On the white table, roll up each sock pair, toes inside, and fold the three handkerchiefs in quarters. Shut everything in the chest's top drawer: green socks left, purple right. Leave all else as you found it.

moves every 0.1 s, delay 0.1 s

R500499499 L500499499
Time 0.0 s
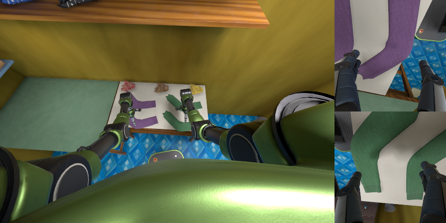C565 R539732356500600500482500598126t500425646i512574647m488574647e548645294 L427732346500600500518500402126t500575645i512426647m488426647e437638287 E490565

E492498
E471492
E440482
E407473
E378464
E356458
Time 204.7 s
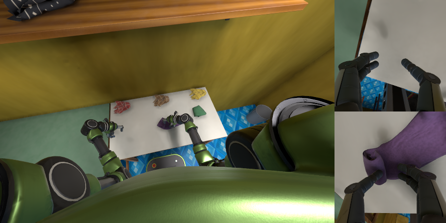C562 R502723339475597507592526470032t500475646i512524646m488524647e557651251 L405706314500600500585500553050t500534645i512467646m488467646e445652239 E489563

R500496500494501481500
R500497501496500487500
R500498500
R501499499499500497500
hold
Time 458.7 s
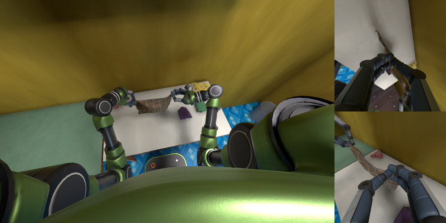C562 R510641355423541549554500584000t500497646i512503647m488504647e554652263 L450640343523591535528459587000t500508646i512499647m488497648e445652241 E489563

R497527514500499500500 L497527515497498501500
R496526520500498499500 L496526520497498501500
R496523523500497499500 L496522523497498500500
R495519525499497498500 L495519525
R495516527499497498500 L495517527498499499500
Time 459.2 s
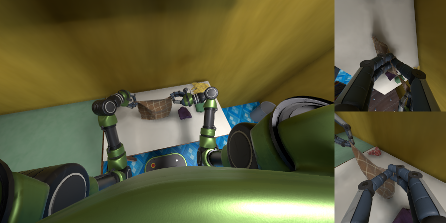C562 R509651361422541547552500585000t500497646i512503647m488504647e554651268 L448651349521592532526463589000t500508646i512499647m488497648e444651244 E489563

R495515528499496498500 L494516528498500499500
R494516528499496498500 L494516528498500499500
R495517528499496497500 L494517528498500499500
R495517528500496496500 L494517527
R495517527501496495500 L494518527499499500500
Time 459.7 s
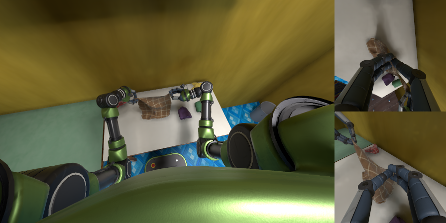C562 R507659374421545542547500588000t500497646i512503647m488504647e555649281 L446659361523593529525466590000t500508646i512499647m488497648e442650252 E489563

R494518526501495494500 L494518526499500501500
R494519526501495494500 L495519526499500501500
R495520525501495494500 L495520525498500500500
R495521524501495493500 L495522523
R496523521502496493500 L495524521499500500500
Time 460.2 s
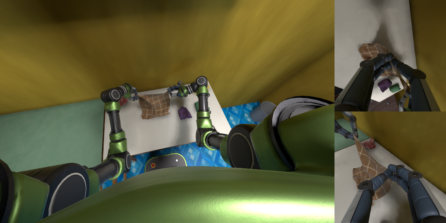C562 R505666383422549537541495591000t500497646i512503647m488504647e554645294 L444666371522594527525468591000t500508646i512499647m488497648e441649261 E489563

R496525518502496492500 L496526518
R497527515503497492500 L496527515500500501500
R497526512503498492500 L497527512
R498522508503499493500 L498523508
R499517505502499495500 L499517505
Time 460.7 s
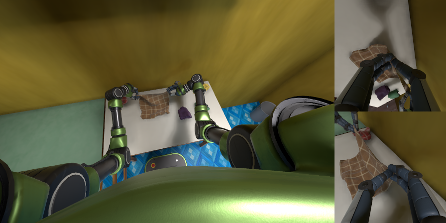C562 R503677390425556536536489593000t500497646i512503647m488504647e553642301 L442677378522594526526469592000t500508646i512499647m488497648e440648264 E489563

R500510502 L500510502
hold
hold
hold
hold
hold
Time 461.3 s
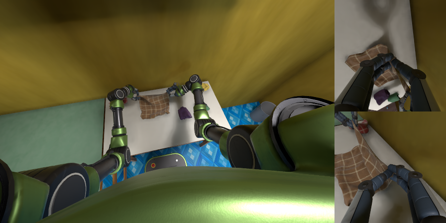C562 R503681392427558536534486593000t500497646i512503647m488504647e552642302 L442680379522594526526469591000t500508646i512499647m488497648e440648264 E489563

R500499496501500498500 L500500496
R501500492502499497500 L501500492501499500500
R502501486503499494500 L502501485502499499500
R503501481504498492500 L503502480503499499500
R504502477505498491500 L503504476504500498500
R504503475505499491500 L504505475504500498500
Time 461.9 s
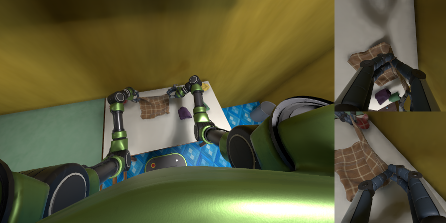C562 R504681387431562537532480593000t500497646i512503647m488504647e552644296 L443681374522593529524466591000t500508646i512499647m488497648e442649258 E489563

R505505474505499491500 L504506474505500498500
R505506474505500491500 L505507474504500498500
R505507474506500491500 L504507474505500498500
R504508474506500491500 L504508474505501498500
R504509475506500491500 L504510475505501497500
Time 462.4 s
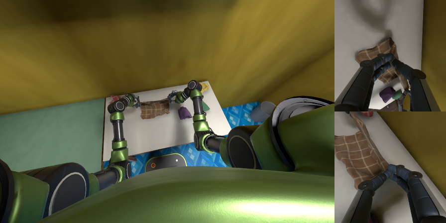C562 R506685376440568542528468591000t500497646i512503647m488504647e552649284 L445684363525590535524459588000t500508646i512499647m488497648e444651245 E489563

R504511476505500492500 L504511476505501497500
R504512477505500493500 L504513477505500497500
R504514478505499493500 L504515477505500498500
R504516478505499493500 L504516478505500498500
R504517479505500493500 L504517479505501498500
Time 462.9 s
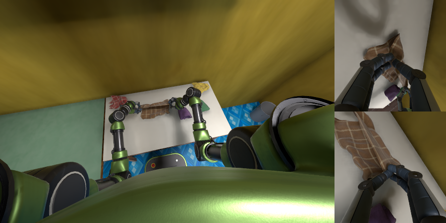C562 R508690368446570546524460588000t500497646i512503647m488504647e552651272 L447690355528587541523453585000t500508646i512499647m488497648e446651233 E489563

R504518481505500494500 L503519481504501497500
R504519482505501494500 L503520483504501497500
R503520484504500495500 L502521484504501496500
R503520486504500495500 L502520486503501497500
R502517489504500496500 L501517489503501497500
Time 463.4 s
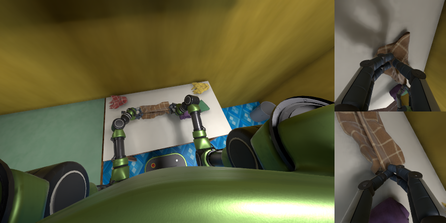C562 R509698361452571551520452585000t500497646i512503647m488504647e553652263 L448698349533583545522447582000t500508646i512499647m488497648e448651227 E489563

R502513492 L501512492
R501508495502501498500 L500507495
hold
hold
R501499499500500500500
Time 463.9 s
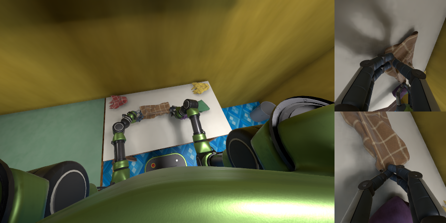C562 R509701360454571553520450584000t500497646i512503647m488504647e553652260 L448701347534582546522446581000t500508646i512499647m488497648e449651225 E489563

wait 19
Rt500508495i500496497m500494496 L500499499t500492496i500505497m500507496
Rt500495498i500506499m500505498 Lt500503499i500493499m500495498
Rt500484499i500516500m500516499 Lt500513500i500485500m500484499
Rt500479500i500514500m500513500 L500499499t500516500i500481500m500480499
Rt500481501i500515501m500517501 Lt500514500i500482500
Rt500490501m500510501 Lt500507500i500489500
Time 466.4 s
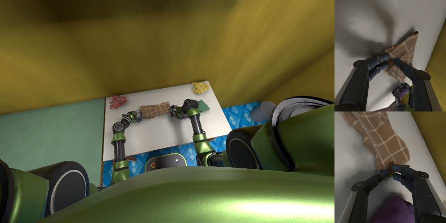C562 R510701360454571553520450584023t500478645i512518646m488518646e553652260 L448701347534582546522446581025t500523645i512481647m488479647e449651225 E489563

Rt500497500m500506500
Ri500503500 Lm500499500
R500500499
L500499498
L500500497
R500500499
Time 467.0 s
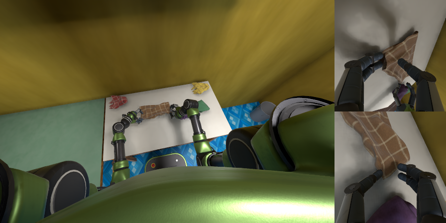C562 R510701360454571553520450584032t500475645i512524647m488524646e553652260 L448701347534582546522446581032t500525645i512476647m488476647e449651225 E489563

L501500497
L501500497
R500500499
hold
L500499498
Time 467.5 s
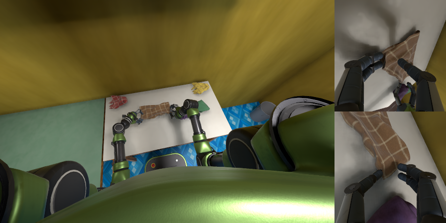C562 R510701360454571553520450584032t500475645i512524647m488524646e553652260 L448701346534582546522446581032t500525645i512476647m488476647e449650224 E489563

hold
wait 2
R503497496 L498498496
R505494493 L497495493
R508489491 L494491489
R509485490499501500500 L492487486499500499500
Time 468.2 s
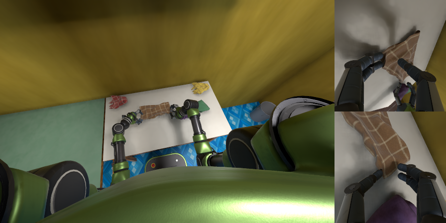C562 R510700359454571553520450584032t500475645i512524647m488524646e554652258 L448701345534582546522446581032t500525645i512476647m488476647e450650223 E489563

R508481492495506501500 L491484487497500498500
R504479495491511502500 L491482491495500496500
R501477498488514502500 L491479495493501495500
R499476499487515503500 L491478497493501494500
R498474499487515503500 L493477497492501494500
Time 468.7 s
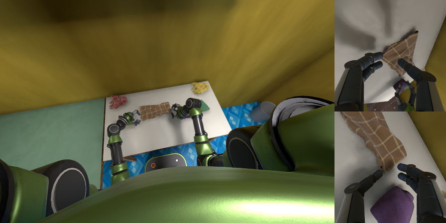C562 R513692357459576551532460586032t500475645i512524647m488524646e554652259 L444693341538583541519450584032t500525645i512476647m488476647e451650223 E489563

R498474499488515503500 L494477497492500494500
R498476499490513502500 L496478497493500495500
R498481499492510502500 L497482498495500496500
R498488499495506501500 L499489499
hold
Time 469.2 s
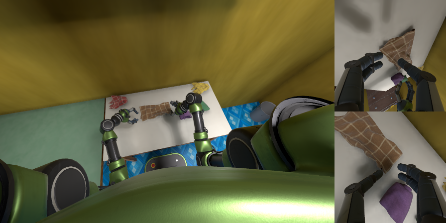C562 R512684356465581547547472584032t500475645i512524647m488524646e553652262 L442686340544583534517456588032t500525645i512476647m488476647e450651227 E489563

hold
hold
hold
R495497501499503499500 L498499499501501501500
R489495502498506498500t500504499i500497499m500497499 L496499498502502502500
R478493505497511496500t500500501i500499500m500501500 L492499498504505503500
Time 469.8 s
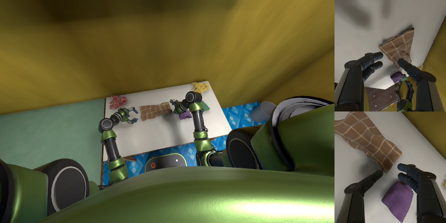C562 R510683357467583546550474582031t500476645i512524646m488524646e553652263 L442685340544583533517456588032t500525645i512476647m488476647e450651227 E489563

R470492506496515495500t500503500i500497500m500498500 L489500498505507504500
R463492508495519493500t500499501i500500501m500500501 L486500499506508506500
R458492508495521493500 L486500499506509506500
R456493508495522492500t500499500i500501500 L486500499507509507500
R455495508495522492500 L487500499507509507500
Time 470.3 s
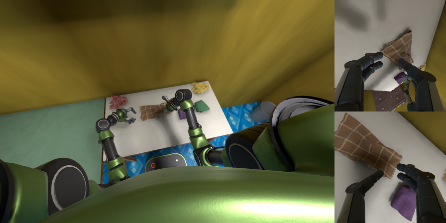C562 R497680360487588546567473569030t500476646i512523647m488523647e549651271 L437685340541584535530451582032t500525645i512476647m488476647e450651230 E489563

R454496508494522492500 L488500499507509507500
R453497508494522493500 L490500500507510507500
R452498508494522493500 L491501500507510506500
R450499508494521493500 L492501501508510506500
R449502507495519493500 L492502501508509505500
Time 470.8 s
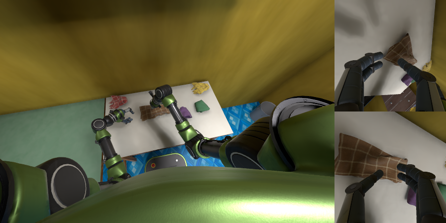C562 R480680363508591540581470551030t500476646i512523647m488523647e536647284 L433685340539584538544447573032t500525645i512476647m488476647e449651233 E489563

R448505507495517494500 L493502502508508504500
R448508506495515495500 L494503502508508503500
R448511507495514495500 L495504503507508502500
R448514507495514495500 L495505503507508502500
R450518507495515495500 L495506503507508503500
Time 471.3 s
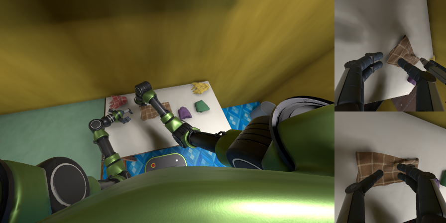C562 R458683366527592528588465532030t500476646i512523647m488523647e519638295 L430687341539581543555442560032t500525645i512476647m488476647e447652235 E489563

R454523506494516494500 L496506504509509503500
R461528504494517494500 L497507504509509503500
R474534502495514495500 L498508503508508503500
R487539500497509497500 L499507502507506503500
R497536499 L500505501
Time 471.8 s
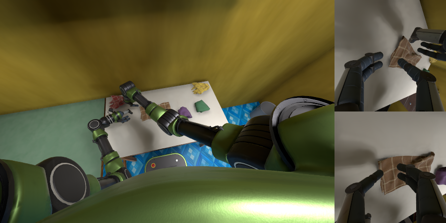C562 R444693368538591515590459517030t500476646i512523647m488523647e502621306 L429690343541578547563439548032t500525645i512476647m488476647e446652238 E489563

R502529498 L501504500503502501500
R502517498 L501502500501501501500
R502508499
hold
hold
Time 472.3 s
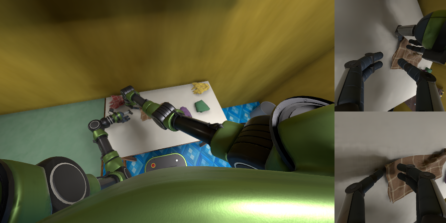C562 R443703368539591514590459516030t500476646i512523647m488523647e499617309 L428691343541577548565438544032t500525645i512476647m488476647e445652239 E489563

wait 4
R502499499 L502499499
hold
hold
hold
R505499500 L501499500
R508499500
R511499500
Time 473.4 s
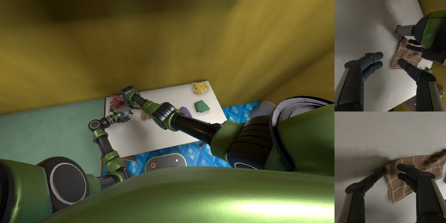C562 R444703368539591514590459516030t500476646i512523647m488523647e500618308 L429691343541578548565438544032t500525645i512476647m488476647e445652239 E489563

R511499500
R511500501
R511500501
L501499499
hold
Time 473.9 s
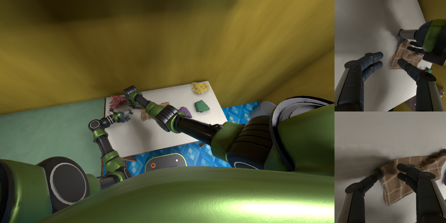C562 R448703369539591514590459516030t500476646i512523647m488523647e504622307 L429691343541578548565438544032t500525645i512476647m488476647e445652239 E489563

hold
hold
Rt500504500i500496500m500495500
Rt500505500i500495500m500494500
Rt500505500i500495500m500494500
R501499499t500505500i500495500m500494500
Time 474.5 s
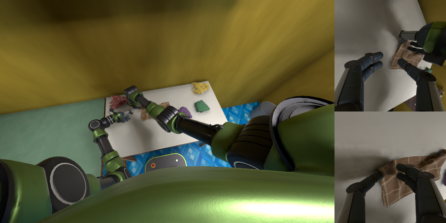C562 R448703369539591514590459516021t500480646i512519647m488518647e504622307 L429691343541578548565438544032t500525645i512476647m488476647e445652239 E489563

Rt500505500i500495500m500494500
Rt500505500i500495500m500494500
Rt500505500i500495500m500494500
Rt500505500i500495500m500494500
Rt500505500i500495500m500494500
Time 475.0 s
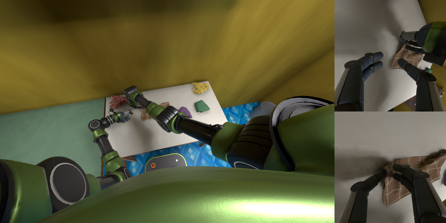C562 R448703369539591514590459516007t500487646i512513647m488511647e504622307 L429691343541578548565438544032t500525645i512476647m488476647e445652239 E489563

Rt500505500i500495500m500494500
Rt500505500i500495500m500494500
Rt500505500i500495500m500494499
R501499499t500506500i500494500m500495499
Rt500506500i500494500
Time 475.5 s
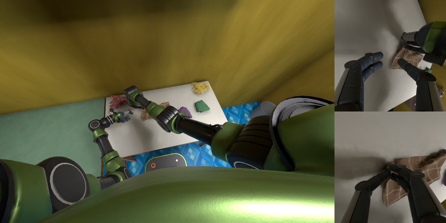C562 R448703369539591514590459516000t500493646i512506647m488505648e504622307 L429691343541578548565438544032t500525645i512476647m488476647e445652239 E489563

Rt500505498i500497499m500494498
Rt500510495i500493496m500491496
Rt500513493i500490495m500488495
R500499499t500514493i500489495
Rm500488495
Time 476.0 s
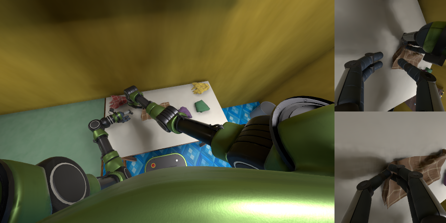C562 R448703369539591514590459516000t500494646i512505647m488504648e504622307 L429691343541578548565438544032t500525645i512476647m488476647e445652239 E489563

hold
hold
hold
R502495499500501501500
R502490499499501502500
R503485500499501503500
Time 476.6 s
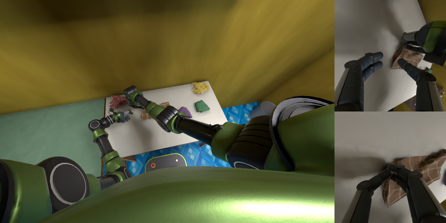C562 R448702368538591513590460515000t500494646i512505647m488504648e504623306 L429691343541578548565438544032t500525645i512476647m488476647e445652239 E489563

R503482500498501503500
R504481500498501503500
R504481499498501503500
R504482500498500503500
R503484500498500503500
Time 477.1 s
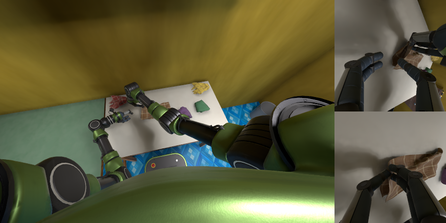C562 R449695369534593511592464515000t500494646i512505647m488504648e507626305 L429691343541578548565438544032t500525645i512476647m488476647e445652239 E489563

R502489499
hold
R501497499
hold
hold
hold
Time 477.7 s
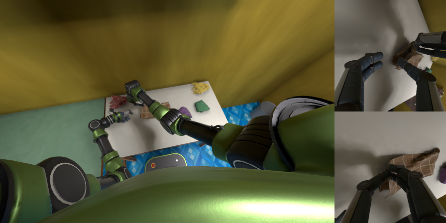C562 R449693369533594509593466516000t500494646i512505647m488504648e508626305 L429691343541578548565438544032t500525645i512476647m488476647e445652239 E489563

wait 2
R502494500499501500500
R502488500497501501500
R503484500496501501500
R503483500496501501500
R504483500496502501500
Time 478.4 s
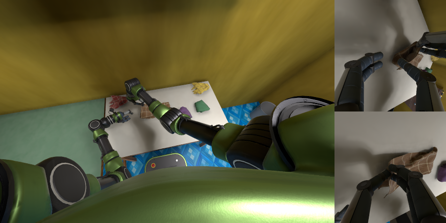C562 R449689369532595506593467516000t500494646i512505647m488504648e508626306 L429691343541578548565438544032t500525645i512476647m488476647e445652239 E489563

R504483500496502501500
R503487500
hold
hold
hold
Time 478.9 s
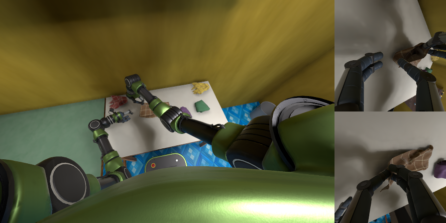C562 R450685369531595502594469516000t500494646i512505647m488504648e509625308 L429691343541578548565438544032t500525645i512476647m488476647e445652239 E489563

hold
hold
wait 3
R501498499502499502500
R502497498505498504500
R502495497509497506500
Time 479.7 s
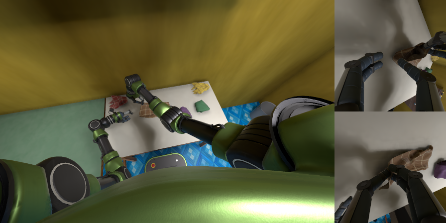C562 R450684369529596505594470516000t500494646i512505647m488504648e510626307 L429691343541578548565438544032t500525645i512476647m488476647e445652239 E489563

R503493496513497507500
R504491496515497508500
R504491496516496509500
R504492497516496509500
R504492497516496509500
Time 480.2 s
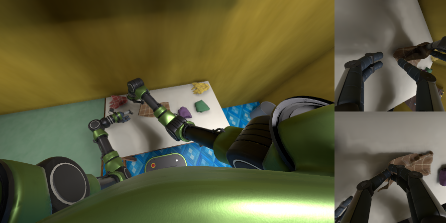C562 R450682368518595524596478515000t500494646i512505647m488504648e517636297 L429691343541578548565438544032t500525645i512476647m488476647e445652239 E489563

R504492497515496508500t500513494
R504492496515496508500
R503493497513496507500
R503494497511497506500
R502495498507498504500
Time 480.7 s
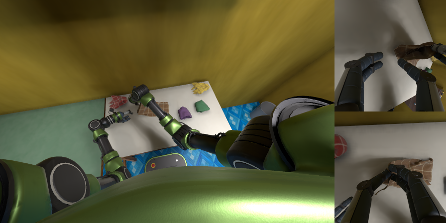C562 R451679368506590543597485517000t500494646i512505647m488504648e525643288 L429691343541578548565438544032t500525645i512476647m488476647e445652239 E489563

hold
hold
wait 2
Lt500501500i500499500m500499500
L501499499502502501500t500509500i500491500m500491500
L502498499505504502500t500518500i500482500m500482500
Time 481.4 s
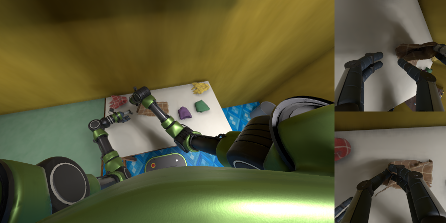C562 R451678368505589545598486517000t500494646i512505647m488504648e526644287 L429691343541578548565438544033t500526645i512476647m488475647e445652239 E489563

L502498500508507504500t500524500i500476500m500476500
L503497501511509505500
L504497502514511507500
L505498502515512507500
L506499502516513508500
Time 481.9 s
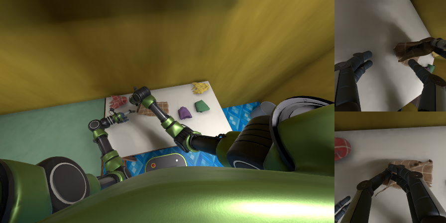C562 R451678368505589545598486517000t500494646i512505647m488504648e527644287 L429691344542574553573438528082t500551646i512451647m488451647e444652240 E489563

L506499503516514507500
L507499504516514506500
L507500505516514505500
L508502505516515503500
L508504506516515501500
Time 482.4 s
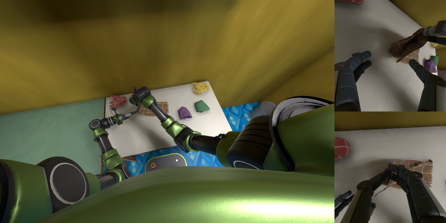C562 R451678368505589545598486517000t500494646i512505647m488504648e526644287 L432691346546565561581442500084t500551645i512450647m488450647e442651243 E489563

L509507507515516500500
L510509509515516499500
L511511509515516499500
L511511510514515499500
L509509508511512500500
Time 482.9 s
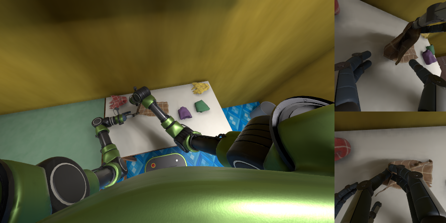C562 R451678368505589545598486517000t500494646i512505647m488504648e527644287 L436694350561550561577445467084t500551645i512450647m488450647e435650253 E489563

L507506506508509500500
L505503503505505500500
L504501501503503500500
hold
hold
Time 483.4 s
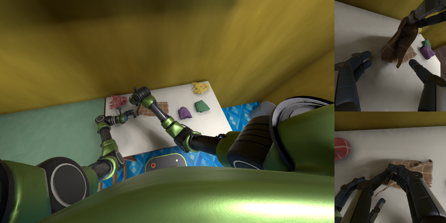C562 R451678368505589545598486517000t500494646i512505647m488504648e527644287 L438696351566545560574448457084t500551645i512450647m488450647e432648258 E489563

hold
L507501501
L513502503
L519502505
L521502505
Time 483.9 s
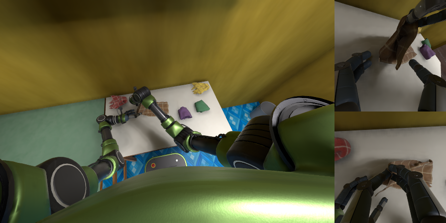C562 R451678368505589545598486517000t500494646i512505647m488504648e527644287 L441697352566545560574448457084t500551645i512450647m488450647e433649258 E489563

L522502505
L520502505499500501500
L515502503
hold
L504500500
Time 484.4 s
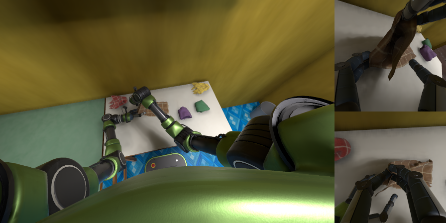C562 R451678368505589545598486517000t500494646i512505647m488504648e526644287 L448698354566546559574449457084t500551645i512450647m488450647e435649258 E489563

hold
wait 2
L503498498501500499500t500498500i500501500m500501500
L504497497t500495500i500505500m500505500
L505496495
L504496495t500495500i500505500m500505500
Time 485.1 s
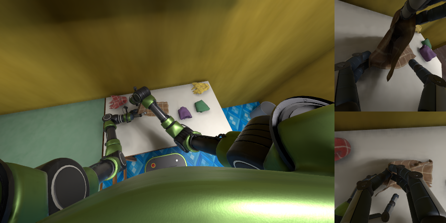C562 R451678368505589545598486517000t500494646i512505647m488504648e527644287 L448697354566545559574448457078t500548645i512453647m488453647e436649257 E489563

L502496495t500495500i500505500m500505500
L501497495t500495500i500505500m500505500
L500496496t500495500i500505500m500505500
L501497496t500495500i500505500m500505500
L500497496t500495500i500505500m500505500
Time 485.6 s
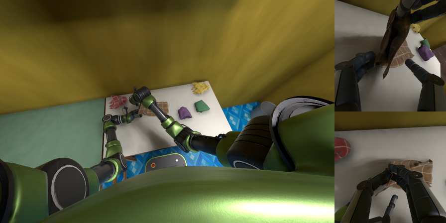C562 R451678368505589545598486517000t500494646i512505647m488504648e527644287 L449696352566545560574448457064t500541645i512460647m488460647e437650255 E489563

L500497495t500495500i500505500m500505500
L500497495t500495500i500505500m500505500
L500496495t500495500i500505500m500505500
L500497495t500495500i500505500m500505500
L500497496t500495500i500505500m500505500
